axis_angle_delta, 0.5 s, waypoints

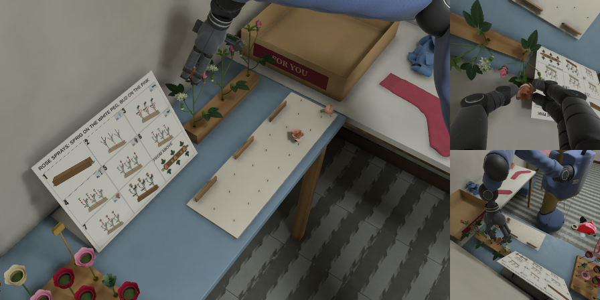R 460 -1026 273, 35 -15 -93, 60 79 9, 25, tips 0 -25 176, 15 23 178, -15 24 178. Base. Camera 730 -61 1183, -22 -58 -78, -94 35 0

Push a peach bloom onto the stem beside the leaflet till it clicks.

position: 0.2 0.3 -0.3; rotation: -0.81 0.58 -0.01 4.0; gripper: 0.8; thumb: 0.0 0.3 0.0; index: 0.0 -0.3 -0.1; middle: 0.0 -0.5 -0.1
base: 0.0 0.0 -0.1
